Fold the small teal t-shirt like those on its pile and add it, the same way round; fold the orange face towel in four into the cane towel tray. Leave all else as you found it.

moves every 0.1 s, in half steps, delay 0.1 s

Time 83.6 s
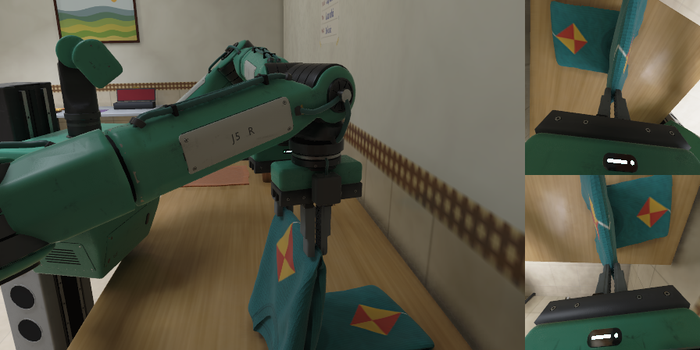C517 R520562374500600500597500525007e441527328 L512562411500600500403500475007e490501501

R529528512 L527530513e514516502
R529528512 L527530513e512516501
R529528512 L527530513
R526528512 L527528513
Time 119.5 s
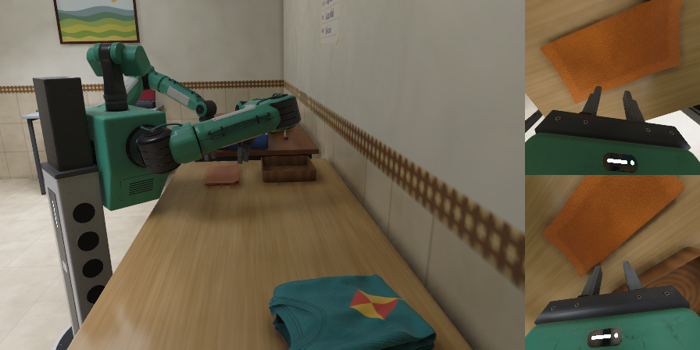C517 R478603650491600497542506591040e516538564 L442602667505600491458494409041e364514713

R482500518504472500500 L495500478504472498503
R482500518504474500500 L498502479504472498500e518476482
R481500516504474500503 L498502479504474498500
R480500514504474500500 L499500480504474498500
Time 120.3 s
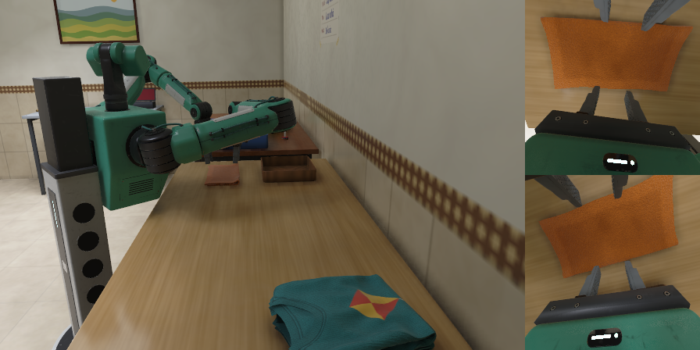C517 R470603657490600499504501600046e514541572 L442603659510600499496499400047e370505706

R488500504503488501500 L503500492502488499500
R490498503500492500500 L502500495502492499500
R494500501500494500500 L500500496500494500500
hold
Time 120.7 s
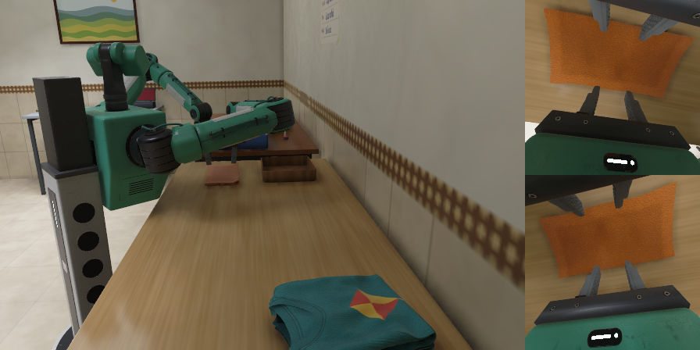C517 R468604658490599499495500600046e513541574 L443604657510599501506501400047e372503704

hold
hold
hold
R499504498 L499504498
R499510498 L500510500
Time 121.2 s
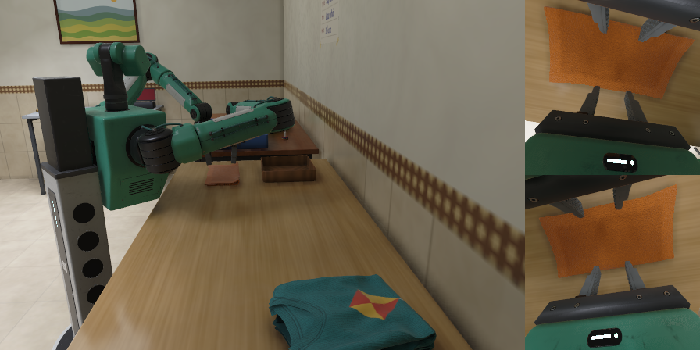C517 R468604659490599499493500600046e513541575 L443604657510599501508500400047e372503704

R501518497 L501518502e513506498
R502524499 L502524504
R504528498 L504526503
R502528499 L504526503
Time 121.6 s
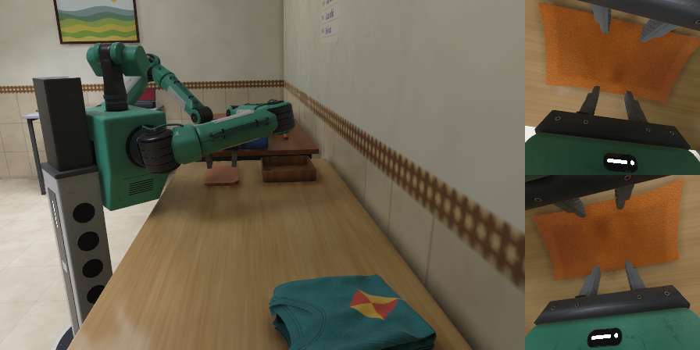C517 R468609658490599499493500600046e513544575 L443608658510599501508500400047e374505704

R502526499 L502528504
R502524499 L501526502e512528514
R504520498 L501520502e507534519
R502514499 L501514502e505530518
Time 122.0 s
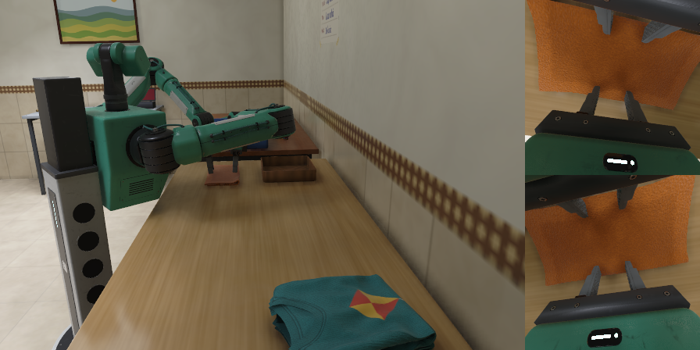C517 R469614659490599499493500600046e514547575 L444614658510599501508500400047e377508705

L500506500e503518510
R499500498
hold
R499498498
hold
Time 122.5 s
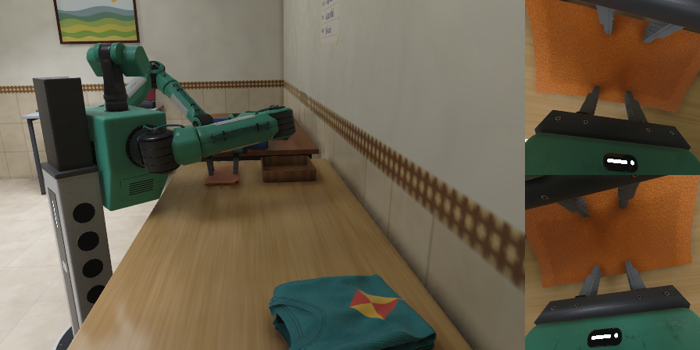C517 R469616659490599499493500600046e514548575 L444616659510599501508500400047e377512708

R499502498 L499502498
R499506498 L501504497
R497508499 L501506497
R497506499 L500506500
R499506498 L500506500
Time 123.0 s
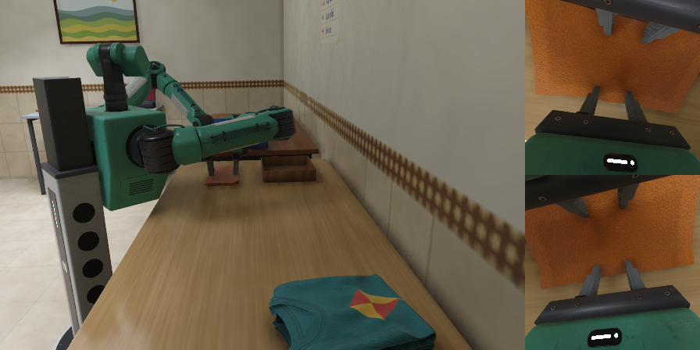C517 R469617659490599499493500600046e514549575 L445617659510599501508500400047e378513707

R499508498
hold
hold
hold
R499506498500500500497 L499506498499500498497
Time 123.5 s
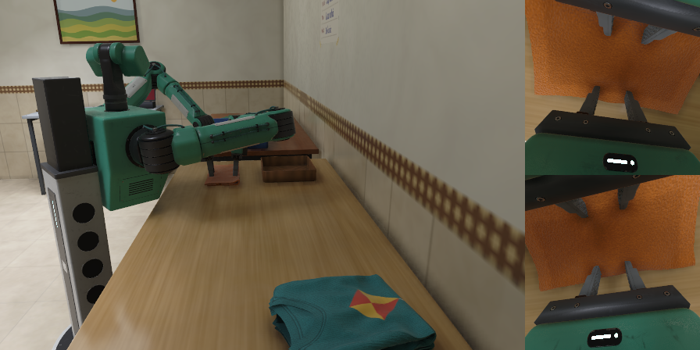C517 R469618659490599499493500600046e514549575 L445617659510599501508500400047e378513708

hold
hold
hold
R498506496500500500497 L500504500500500500496
hold
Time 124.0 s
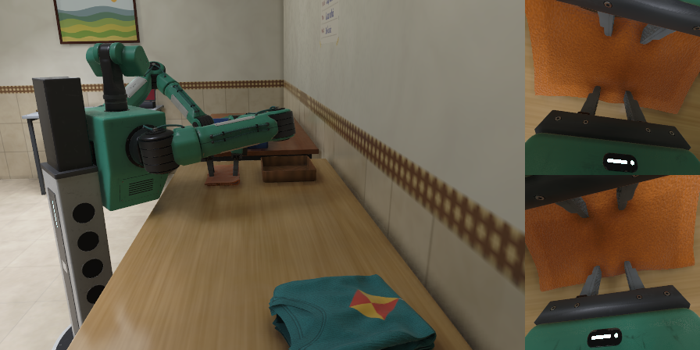C517 R469618659490599499493500600043e514550575 L445617659511599501508500400045e378513708

R499506498500500500496 L500506500500500500496
hold
R499506498500500500496 L497504499500500500496
hold
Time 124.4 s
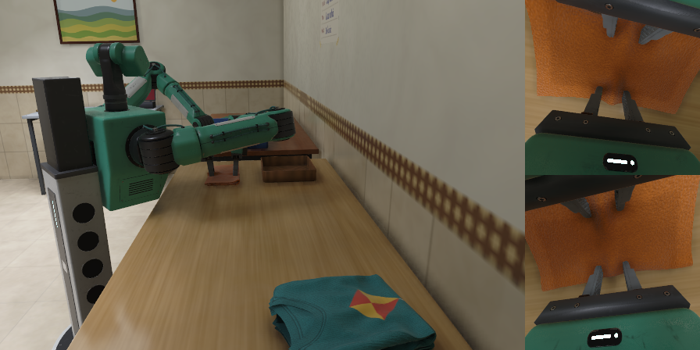C517 R469618659490600500493500600038e514550575 L445617659511599501508500400038e378513708

R499504498500500500495 L499506498500500500496
hold
R497506499500500500496 L497504499501500502495
hold
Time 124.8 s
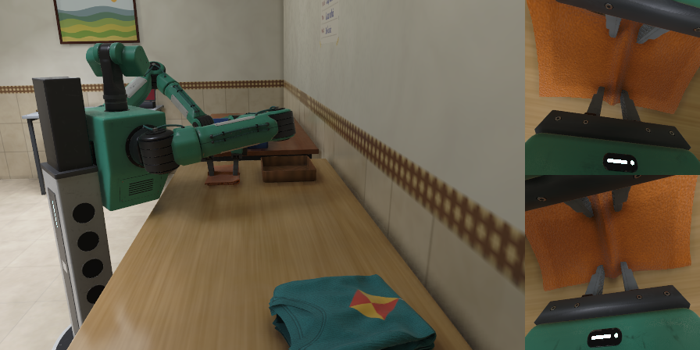C517 R469618659490600500493500600031e514549575 L445617659511599501508500400031e378513708

R499506498500500500495 L497506499500500500496
hold
R499506498500500500495 L497506499500500500496
hold
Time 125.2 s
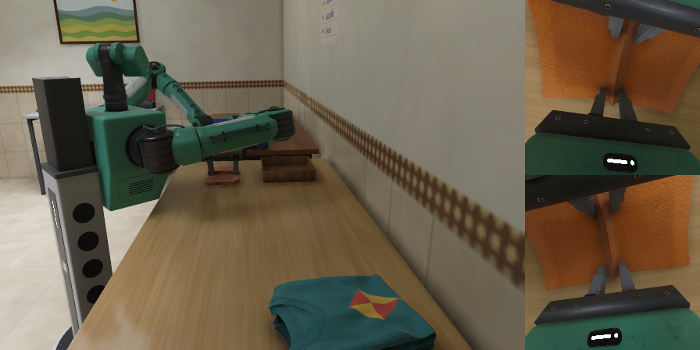C517 R469618659490600500493500600024e514550575 L445617659511599501508500400024e378513708

R499506498500500500495 L497506499500500500495
hold
R499506498500500500494 L498506501501500502494
hold
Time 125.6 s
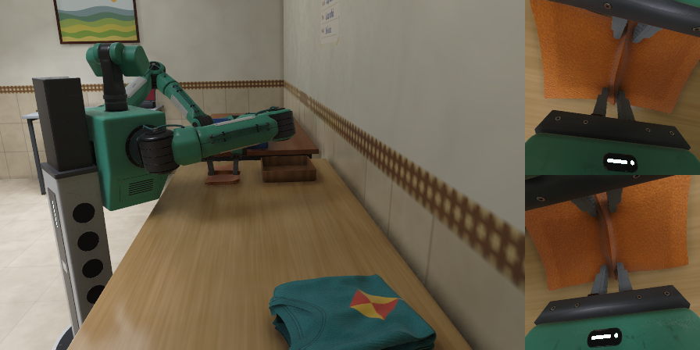C517 R469618659490600500493500600017e514550575 L445617659512599501508501400018e378513708

R499508498500500500493 L497506499498500501493
R499506498498500501493 L497506499500500500493
R499506498498500501495 L498506501500500500494
R499506498500500500495 L497506499500500500494
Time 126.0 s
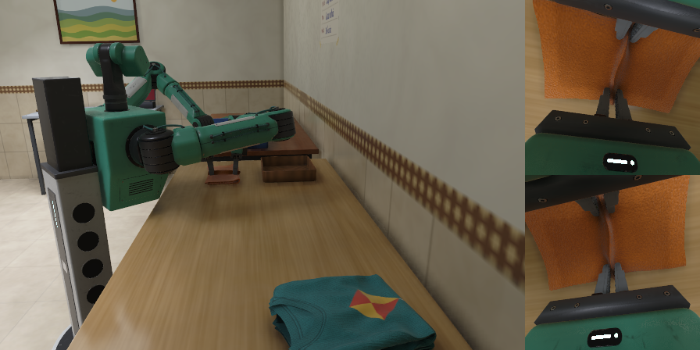C517 R469618659490599499493500600009e514550575 L445617659511599501508500400011e378513708

L497506499500500500495
L497506499500500500495
L497506499501498502495
hold
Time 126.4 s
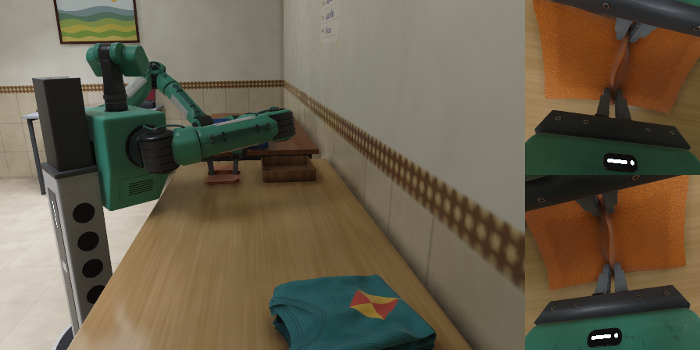C517 R469618659489599500493500600008e514550575 L445617659511599501507501400010e378513708

L497506499498500501500
hold
hold
hold
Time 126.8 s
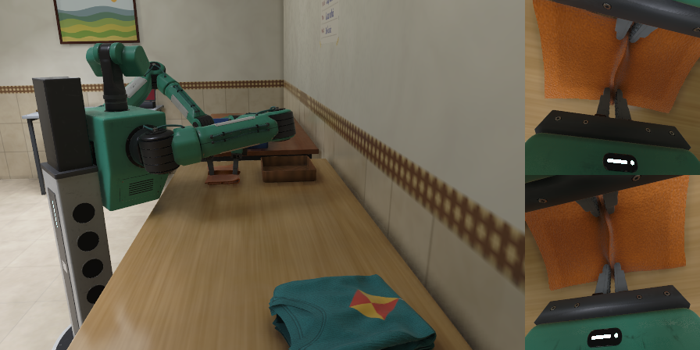C517 R469618659489599500493500600008e514550575 L445617659511599501508500400010e378513708

R499504498 L497502499
R499498498 L497498499
R499492498 L497492499
R499484498 L497484499
R499476498 L497478499
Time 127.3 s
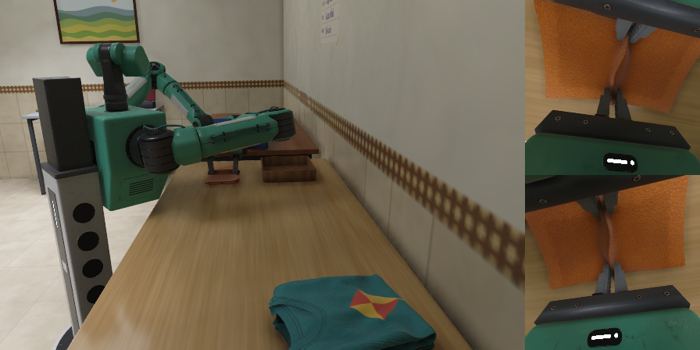C517 R469617659489599499493500600008e514549575 L445616659511599501508500400010e377513708

R499470498 L497472499
R499466498 L499466498
R499462498 L499464498e488484495
R499458498 L499460498
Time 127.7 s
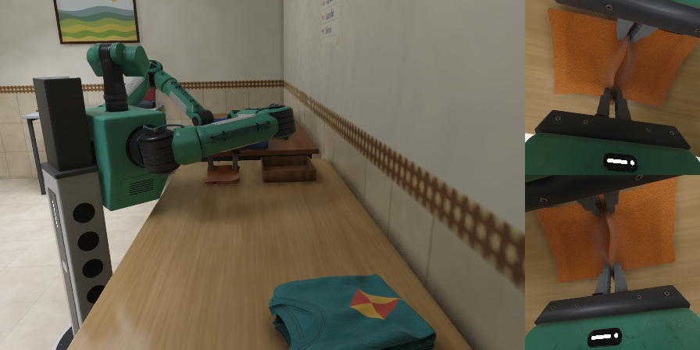C517 R469611659490599499493500600008e514547575 L445611659511599501508500400010e374511708

R501456497499498498500e496474500 L497456499
R499454498 L497454499501500502500
R499452498 L499454498
R499454498 L499456498
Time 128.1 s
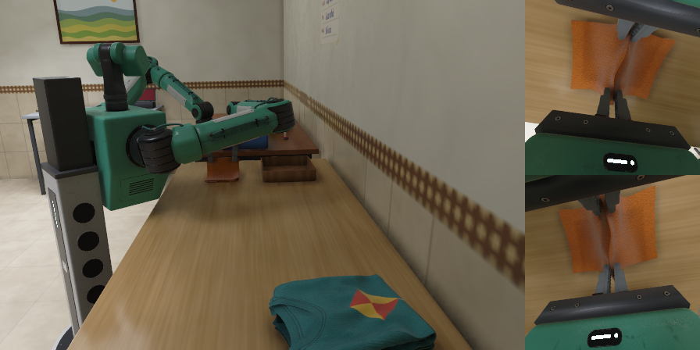C517 R469602659490600499492500600008e513541574 L445601659511599501507500400010e371507707

R499454498 L499454498
R502454499 L502454499e486486494
R504452500 L504452498e489484492
R509450500 L508452498e492486493
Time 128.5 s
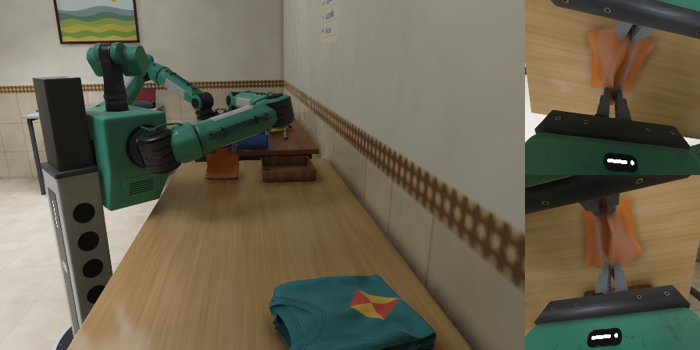C517 R469593659490600499492500600008e512537574 L445592659510599501507500400010e367504706

R512450501 L512450501e496490493
R516452501 L516452501e501492493
R519454502 L519454502e505492493
R521458501 L521460501e508492494
